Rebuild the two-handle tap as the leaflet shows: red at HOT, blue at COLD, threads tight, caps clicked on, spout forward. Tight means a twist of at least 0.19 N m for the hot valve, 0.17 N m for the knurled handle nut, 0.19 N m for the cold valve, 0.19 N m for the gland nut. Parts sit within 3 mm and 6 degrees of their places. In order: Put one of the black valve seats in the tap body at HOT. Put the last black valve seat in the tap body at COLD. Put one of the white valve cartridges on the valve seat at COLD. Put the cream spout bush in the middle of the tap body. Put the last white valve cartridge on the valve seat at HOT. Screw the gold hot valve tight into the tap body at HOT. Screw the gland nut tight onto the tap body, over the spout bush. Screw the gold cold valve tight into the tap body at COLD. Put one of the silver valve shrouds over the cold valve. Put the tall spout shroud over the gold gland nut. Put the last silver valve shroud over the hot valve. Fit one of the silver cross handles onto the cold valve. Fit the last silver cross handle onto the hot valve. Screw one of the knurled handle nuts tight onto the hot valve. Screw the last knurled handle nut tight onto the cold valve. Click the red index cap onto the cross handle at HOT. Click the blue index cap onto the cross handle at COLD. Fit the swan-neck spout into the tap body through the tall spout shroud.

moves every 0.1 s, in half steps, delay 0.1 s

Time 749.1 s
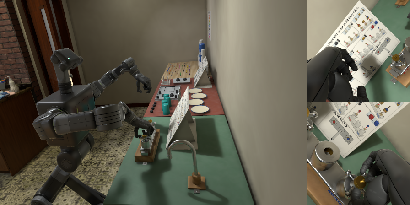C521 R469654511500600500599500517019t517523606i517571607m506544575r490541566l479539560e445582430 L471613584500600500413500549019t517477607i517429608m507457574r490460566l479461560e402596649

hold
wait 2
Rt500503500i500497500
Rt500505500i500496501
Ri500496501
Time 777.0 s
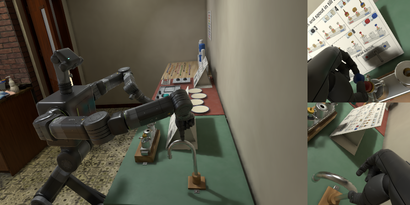C521 R517619450504600500516500599021t515521624i515572626m506544575r490540566l479539560e440585418 L479641549500600500400500504007t519469607i518439608m506455563r490457556l478458551e442587628

L490482394500482500500
L480490394500480500500
L472498395500480500500
L465508397501482498500
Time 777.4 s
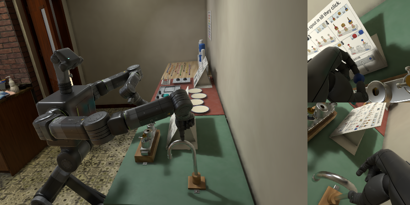C521 R517619450504600500516500599021t515521624i515572626m506544575r490540566l479539560e440585417 L475639527499600500401499490007t519469607i518439608m506455563r490457556l478458551e461582602

L460518403500482500500e546488364
L467530430498486499500e526484398
L477536461e511494432
L489526486500498500500e505502468
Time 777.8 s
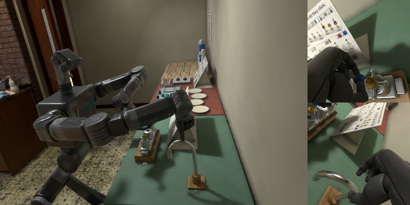C521 R517619449504600500516499599021t515521624i515572626m506544575r490540566l479539560e440585417 L469644512500600500402500480007t519469607i518439608m506455563r490457556l478458551e467580582

L494514498e505512491
Le502506504
hold
Lt500480489i505521485
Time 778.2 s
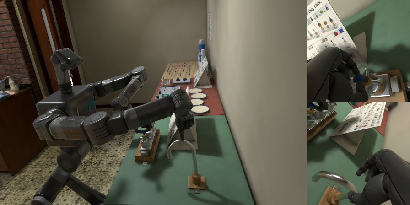C521 R517619450504600500516500599021t515521624i515572626m506544575r490540566l479539560e440585417 L468647511500600500402500480007t519469607i518439608m506455563r490457556l478458551e467581578

L497498503
L499498504
hold
hold
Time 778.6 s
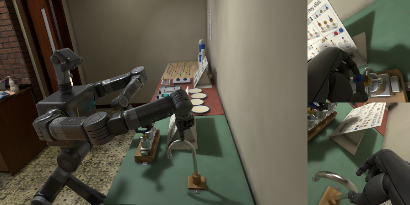C521 R517619449504600500516500599021t515521624i515572626m506544575r490540566l479539560e440585417 L469647511500600500402500480007t517469606i518439608m506455563r490457556l478458551e467581579

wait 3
L499498504
L498498506
hold
hold
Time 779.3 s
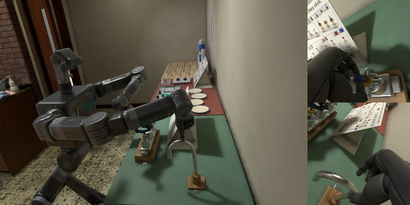C521 R517619449504600500516500599021t515521624i515572626m506544575r490540566l479539560e440585417 L469647512500600500402500480007t517469606i518439608m506455563r490457556l478458551e467581579

hold
L498500499
L500502497
L500504497
L500506500
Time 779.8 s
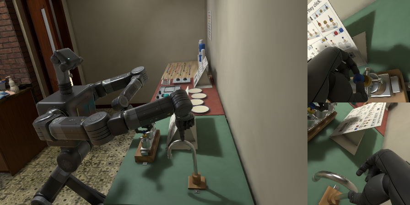C521 R517619449504600500516500599021t515521624i515572626m506544575r490540566l479539560e440585417 L469647511500600500402500480007t517469606i518439608m506455563r490457556l478458551e467581579

L499508502
L497508503
L496508502
L497508500
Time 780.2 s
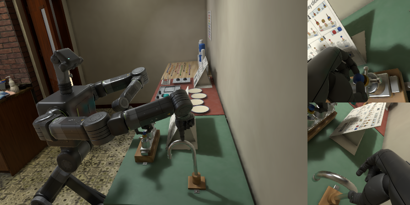C521 R517619449504600500516500599021t515521624i515572626m506544575r490540566l479539560e440585417 L469649511500600501402500480007t517469606i518439608m506455563r490457556l478458551e468582579

L499506502
hold
L499498502
hold
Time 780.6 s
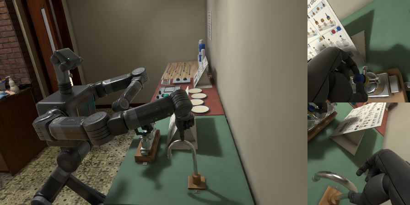C521 R517619449504600500516500599021t515521624i515572626m506544575r490540566l479539560e440585417 L469650511500600500402500480007t517469606i518439608m506455563r490457556l478458551e468583579

hold
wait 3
L497500500
L497504500
L497506503
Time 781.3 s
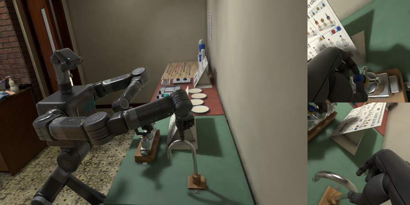C521 R517619449504600500516500599021t515521624i515572626m506544575r490540566l479539560e440585417 L469650511500600500402500480007t517469606i518439608m506455563r490457556l478458551e468583578

L497510503t501481490i505522484
L497514503
L499516502
L497518500
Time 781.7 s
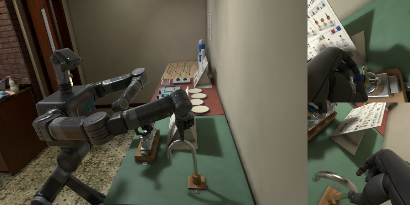C521 R517619449504600500516500599021t515521624i515572626m506544575r490540566l479539560e440585417 L469650511501600500402501480007t517469606i518439608m506455563r490457556l478458551e468583579

L497520500
L497520500t503480489i504521488
L500498500500500500500
hold
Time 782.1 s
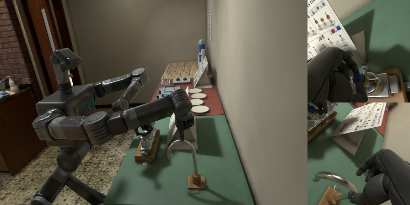C521 R516619450504600500516500599021t515521624i515572626m506544575r490540566l479539560e440585418 L469651511501600500402501480007t517469606i518438607m506455563r490457556l478458551e468583578

hold
L497500500
hold
hold
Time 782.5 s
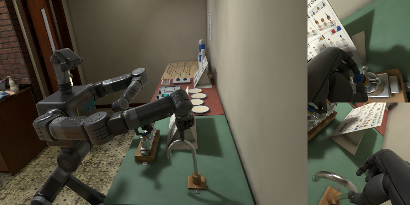C521 R517619450504600500516500599021t515521624i515572626m506544575r490540566l479539560e440585417 L469650511501600500402501480007t517469607i518439608m506455563r490457556l478458551e468583578

L497500500500500503500t501488494i502512493
Lt500499500i500502500
Lt500501500i500499500
Lt500502500i500499500
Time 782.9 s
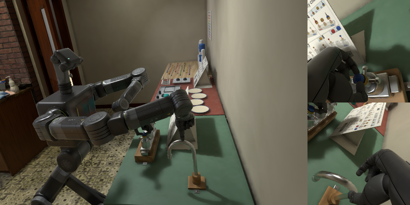C521 R517619449504600500516500599021t515521624i515572626m506544575r490540566l479539560e440585417 L469650511500600500402500480007t518469607i518439608m506455563r490457556l478458551e468583579

Lt500503500i500498500
Lt500503500i500498500
Lt499508500i499492499m500501504r500501502l500501501
Lt499505500i499493499m500502507r500502506l501502505
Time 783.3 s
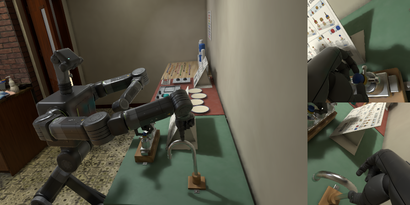C521 R517619449504600500516500599021t515521624i515572626m506544575r490540566l479539560e440585417 L469651511500600500402500480012t517473607i518436609m506455563r490457556l478458551e468583579

Lt499502499i499496499m500502507r500502504l501501504
Lt500499500m500500506r500503504l501502504
Lm500499504r500502504l500501504
Lm500499503
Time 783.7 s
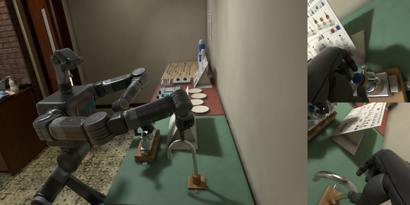C521 R517619449504600500516500599021t515521624i515572626m506544575r490540566l479539560e440585417 L469651511500600500402500480018t517477606i517430607m506457572r490460561l479461556e468583579

Lm500500502l500499503
Lr500500502l501500502
hold
R499506502 Lr500499501
R500522503500502500500 Lr500499501
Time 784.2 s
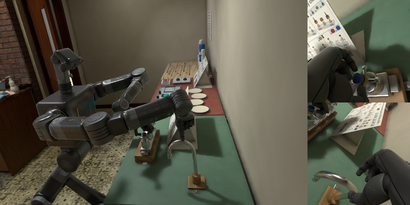C521 R517619449504600500516500599021t515521624i515572626m506544575r490540566l479539560e440585417 L469651511500600500402500480018t517476607i517430607m506457574r490461565l479461560e468583579

R502536504
R503540503
R502538501
R499532502
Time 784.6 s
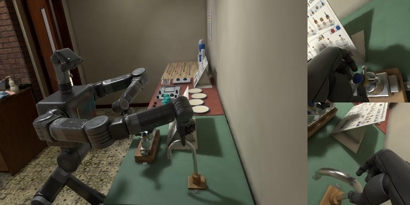C521 R518627450504600500517499599021t515521624i515572626m506544575r490540566l479539560e440588417 L469651511500600500402500480018t517476607i517430607m506457574r490460566l479461560e468583579

R496520502
R496508502
hold
R499498502
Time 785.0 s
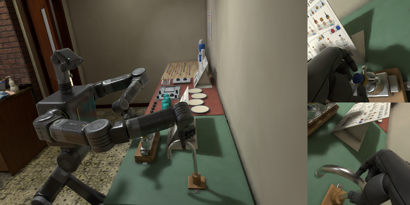C521 R518631450504600500517499599021t515521624i515572626m506544575r490540566l479539560e440591416 L469651511500600500402500480018t517476607i517430607m506457574r490460566l479461560e468583579

Rt500505500i500493500
hold
Rt500505500i500493500
Rt500504500i500493500
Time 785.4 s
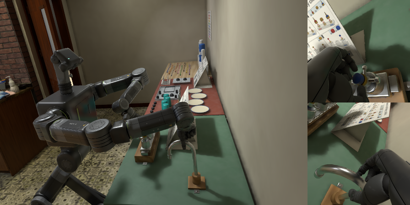C521 R518631450504600500517499599013t515526624i515565626m506544575r490540566l479539560e440591416 L469651511500600500402500480018t517476607i517430607m506457574r490460566l479461560e468583579

Rt500504500i501493500
Rt500504500i501493500
Rt500504500i501493500
Rt500505500i501493500
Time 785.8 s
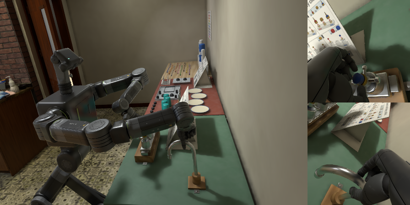C521 R518631450504600500517499599005t515531624i516557626m506544575r490540566l479539560e440591416 L469651511500600500402500480018t517476607i517430607m506457574r490460566l479461560e468583579

Rt500505500i501494499
Rt500505500i500497499
Rt500506498i501492497m500500499
Rt502522492i504479491m500500497r500500498l500500498
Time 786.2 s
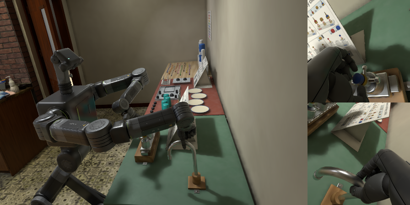C521 R518631450504600500517500599001t515532625i517553626m506544575r490540566l479539560e440591416 L469651511500600500402500480018t517476607i517430607m506457574r490460566l479461560e468583579

Rt504535483i507467482r500500497l501500497
Rt506540479i508466478m500500497
Ri507469480m500500497r500500497l501501497
Rt507535481i506471481m500500497r500500497
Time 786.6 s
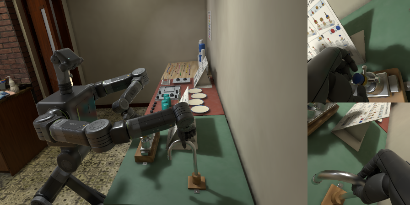C521 R518631450504600500517500599000t513538623i518545623m506544570r490540563l479539556e440591416 L469651511500600500402500480018t517476607i517430607m506457574r490460566l479461560e468583579

Rm500500497l500500498
R496494505t509534482m500500497r500500497l500500498
hold
Rm500500497r500501497l500501498
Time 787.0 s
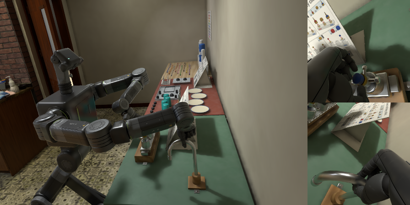C521 R518631450504600500517499599000t513538622i518546624m507544567r490540559l479540554e440591416 L469651511500600500402500480018t517476607i517430607m506457574r490460566l479461560e468583579

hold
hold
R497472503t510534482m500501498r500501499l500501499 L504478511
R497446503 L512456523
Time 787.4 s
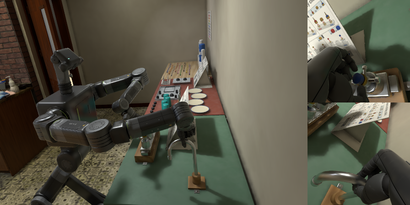C521 R518629450503600500517499599000t513538622i518546624m507544564r490541557l478541552e440591416 L469650512500600500402500480018t517476607i517430607m506457574r490460566l479461560e468582580

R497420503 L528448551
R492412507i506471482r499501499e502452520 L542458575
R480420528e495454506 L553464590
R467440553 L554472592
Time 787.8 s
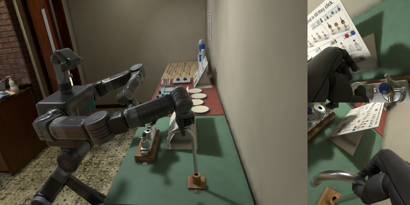C521 R516613452504600500517499599000t513538622i518547624m507545563r490542556l478542551e440582418 L478640525500600500402500480018t517476607i517430607m506457574r490460566l479461560e462578597

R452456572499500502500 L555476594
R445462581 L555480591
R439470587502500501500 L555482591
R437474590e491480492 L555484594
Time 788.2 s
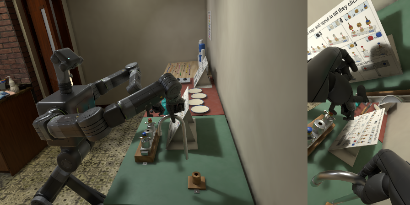C521 R507606467503600499517500599000t513538622i518547624m507545563r490542556l478542551e437579415 L489637542499600500402499480018t517476607i517430607m506457574r490460566l479461560e454579613

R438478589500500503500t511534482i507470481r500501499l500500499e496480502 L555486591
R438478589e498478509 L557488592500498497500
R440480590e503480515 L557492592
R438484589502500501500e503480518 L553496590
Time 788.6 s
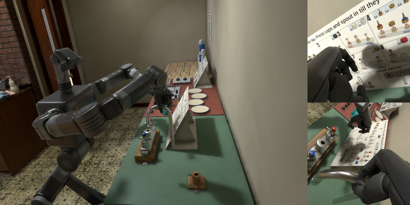C521 R494602488502600499517501598000t514538623i517547624m507545563r490543555l478542551e436574415 L503635564500600500402500479018t517476607i517430607m506457574r490460566l479461560e441584629

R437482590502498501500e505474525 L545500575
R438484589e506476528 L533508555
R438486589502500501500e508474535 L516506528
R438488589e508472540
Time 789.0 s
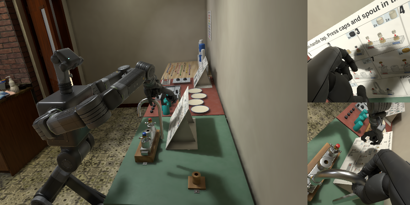C521 R483599506501600499517500599000t514538623i517547624m507545563r490543555l478542551e437569419 L510636576500600500402500479018t517476607i517430607m506457574r490460566l479461560e436586633

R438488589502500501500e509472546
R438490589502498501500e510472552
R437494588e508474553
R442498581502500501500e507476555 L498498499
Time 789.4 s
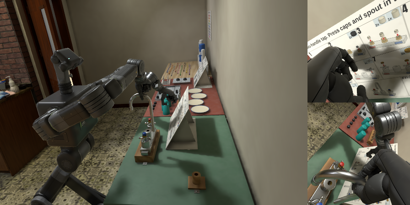C521 R469597527500600500516500599000t514538623i517547624m507545563r490543555l478542551e439562432 L510636576500600500402500479018t517476607i517430607m506457574r490460566l479461560e436586633

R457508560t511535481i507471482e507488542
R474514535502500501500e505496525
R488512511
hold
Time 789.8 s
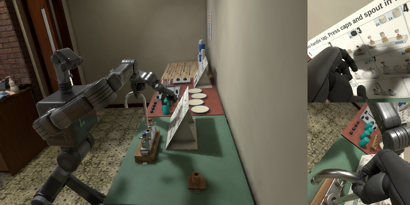C521 R463600537499600500516500599000t515538623i517547624m507545563r490543555l478542551e440560437 L511636577500600500402500479018t517476607i517430607m506457574r490460566l479461560e436586633

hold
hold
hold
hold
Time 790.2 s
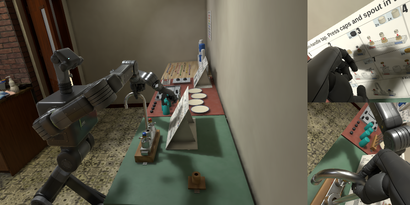C521 R463600536499600500516500599000t515538623i517547624m507545563r490543555l478542551e440561437 L511636576500600500402500479018t517476607i517430607m506457574r490460566l479461560e436586633

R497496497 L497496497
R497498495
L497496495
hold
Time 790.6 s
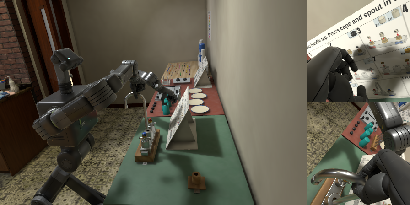C521 R463600536499600501516500599000t515538623i517547624m507545563r490543555l478542551e440561437 L510636576500600500402500479018t517476607i517430607m506457574r490460566l479461560e436586633

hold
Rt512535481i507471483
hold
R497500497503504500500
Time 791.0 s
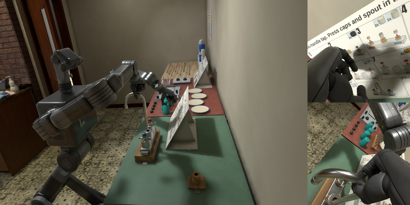C521 R463601536499600501516500599000t516538623i517548624m507545563r490543555l478542551e440561437 L510636576500600500402500479018t517476607i517430607m506457574r490460566l479461560e436586633

R497504497504508498500 L498496499
R497506495507510498500
R497506495507510498500
R498508496506510499500
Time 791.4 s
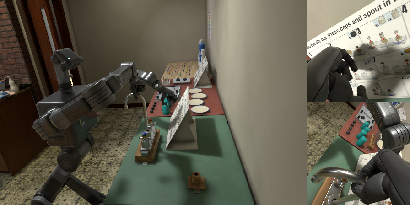C521 R463602536500600504521496598000t516538623i517548624m507545563r490543555l478542551e439560435 L511636576500600500402500479018t517476607i517430607m506457574r490460566l479461560e436586633

R497506497506510499500
R497504497504508498500
R497502497
R498500499501502498500
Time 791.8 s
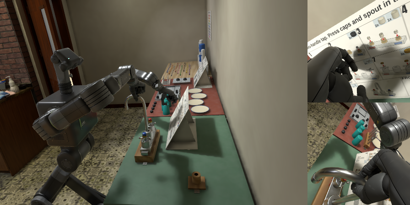C521 R463604536501600507528493596000t516538623i517548624m507545563r490543555l478542551e438560433 L511636576500600500402500479018t517476607i517430607m506457574r490460566l479461560e436586633

hold
R497496497
hold
hold
R497496497500498500500
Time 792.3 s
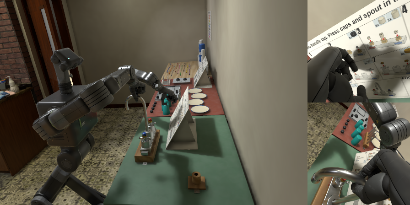C521 R463604536502600508528492596000t516538623i517548624m507545563r490543555l478542551e438560433 L511636576500600500402500479018t517476607i517430607m506457574r490460566l479461560e436586633

R498496496501494498500
R498498496501494498500
R498498496501496498500
hold
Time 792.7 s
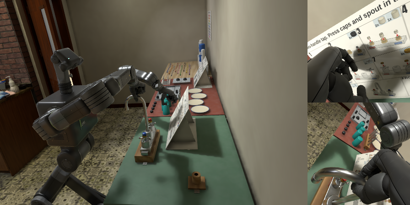C521 R463604536502600508525492597000t516538623i517548624m507545563r490543555l478542551e439561432 L511636576500600500402500479018t517476607i517430607m506457574r490460566l479461560e436586633

R497496497500498500500
hold
hold
hold
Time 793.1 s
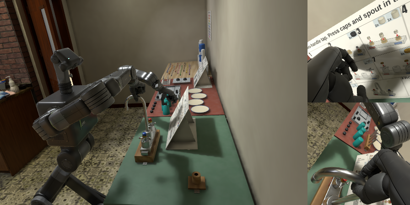C521 R463604536502600508524491597000t516538623i517548624m507545563r490543555l478542551e439562432 L511636576500600500402500479018t517476607i517430607m506457574r490460566l479461560e436586633

R498498499
R500500500
R498502499
R497502497
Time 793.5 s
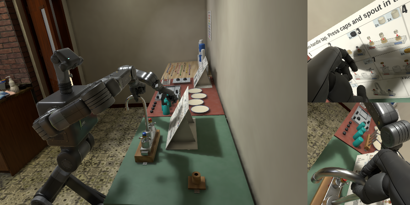C521 R463604536502600508524491597000t516538623i517548624m507545563r490543555l478542551e439562432 L511636576500600500402500479018t517476607i517430607m506457574r490460566l479461560e436586633

R497502497
R497504497
R498508499
R497508500
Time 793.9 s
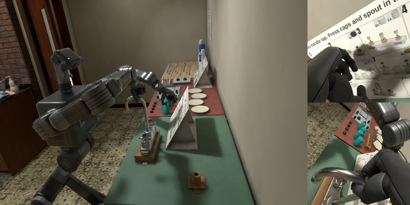C521 R463606536502600508524491597000t516538623i517548624m507545563r490543555l478542551e439562432 L511636576500600500402500479018t517476607i517430607m506457574r490460566l479461560e436586633

R496508499
R496508499
R497506497e499496502
R497504497
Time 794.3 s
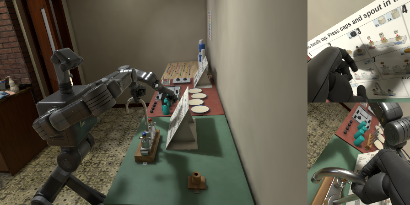C521 R463608536502600508524491597000t516538623i517547624m507545563r490543555l478542551e440563432 L511636576500600500402500479018t517476607i517430607m506457574r490460566l479461560e436586633

R497502497
R498504499
R498506499
R498508499
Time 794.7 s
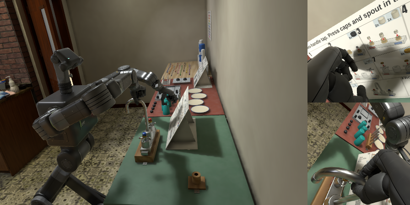C521 R463609536502600508524491597000t516538623i517547624m507545563r490543555l478542551e440563432 L510636576500600500402500479018t517476607i517430607m506457574r490460566l479461560e436586633

R497508497
R497508497
R497508497
R497508497
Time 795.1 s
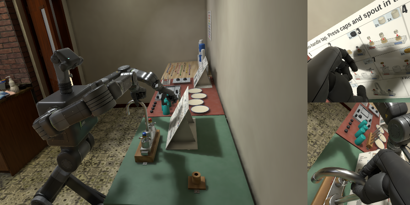C521 R463612536502600508524492597000t516538623i517547624m507545563r490543555l478542551e440564432 L511636576500600500402500479018t517476607i517430607m506457574r490460566l479461560e436586633

R497508497
R497508497
R497508497
R497508497
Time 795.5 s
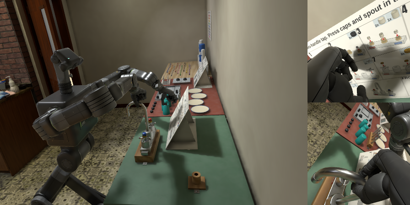C521 R463614536502600508524491597000t516538623i517547624m507545563r490543555l478542551e440565432 L511636576500600500402500479018t517476607i517430607m506457574r490460566l479461560e436586633

R498506499
R498496499
hold
hold
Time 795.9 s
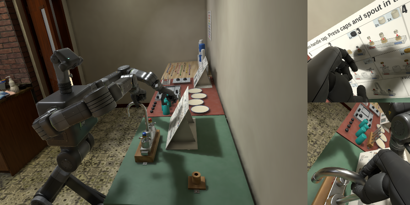C521 R463614536502600508524492597000t516538623i517547624m507545563r490543555l478542551e441565432 L510636576500600500402500479018t517476607i517430607m506457574r490460566l479461560e436586633

R497498497
hold
hold
R497496497500498500500
